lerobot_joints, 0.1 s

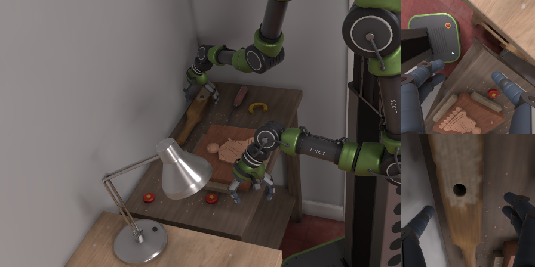R joints 70 13 63 30 -45 131, 293 -682 50, 0 0 -100, -81 59 0, 109, tips 0 -64 145, 12 63 147, -12 63 146. L joints -44 -19 115 -23 -64 -142, 336 27 160, -1 -1 -100, 99 -17 -1, 75, tips 0 47 145, 12 -45 147, -12 -45 146. Torso joints 827. Base. Camera 631 1034 1275, -14 -77 -63, -94 30 -16
{"right_j1.pos": 69.7, "right_j2.pos": 13.3, "right_j3.pos": 62.9, "right_j4.pos": 29.9, "right_j5.pos": -45.3, "right_j6.pos": 131.0, "right_grip.pos": 87, "right_thumb_x.pos": 0.0, "right_thumb_y.pos": -63.9, "right_thumb_z.pos": 145.4, "right_index_x.pos": 11.5, "right_index_y.pos": 62.8, "right_index_z.pos": 146.6, "right_middle_x.pos": -11.5, "right_middle_y.pos": 62.5, "right_middle_z.pos": 146.4, "left_j1.pos": -43.7, "left_j2.pos": -18.9, "left_j3.pos": 115.4, "left_j4.pos": -23.0, "left_j5.pos": -63.7, "left_j6.pos": -141.6, "left_grip.pos": 59, "left_thumb_x.pos": 0.0, "left_thumb_y.pos": 46.7, "left_thumb_z.pos": 145.2, "left_index_x.pos": 11.5, "left_index_y.pos": -44.9, "left_index_z.pos": 146.7, "left_middle_x.pos": -11.5, "left_middle_y.pos": -45.1, "left_middle_z.pos": 146.5, "t1.pos": 827.3, "forward.pos": 0.0, "left.pos": 0.0, "turn_left.pos": 0.0}

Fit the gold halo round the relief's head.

{"right_j1.pos": 74.4, "right_j2.pos": 7.6, "right_j3.pos": 74.4, "right_j4.pos": 31.6, "right_j5.pos": -56.7, "right_j6.pos": 124.3, "right_grip.pos": 87, "right_thumb_x.pos": 0.0, "right_thumb_y.pos": -64.5, "right_thumb_z.pos": 145.2, "right_index_x.pos": 11.5, "right_index_y.pos": 62.9, "right_index_z.pos": 146.0, "right_middle_x.pos": -11.5, "right_middle_y.pos": 62.6, "right_middle_z.pos": 146.1, "left_j1.pos": -43.7, "left_j2.pos": -18.9, "left_j3.pos": 115.5, "left_j4.pos": -23.0, "left_j5.pos": -63.7, "left_j6.pos": -141.6, "left_grip.pos": 59, "left_thumb_x.pos": 0.0, "left_thumb_y.pos": 46.4, "left_thumb_z.pos": 145.2, "left_index_x.pos": 11.5, "left_index_y.pos": -45.0, "left_index_z.pos": 146.6, "left_middle_x.pos": -11.5, "left_middle_y.pos": -45.6, "left_middle_z.pos": 145.8, "t1.pos": 827.3, "forward.pos": 0.1, "left.pos": 0.0, "turn_left.pos": 0.0}
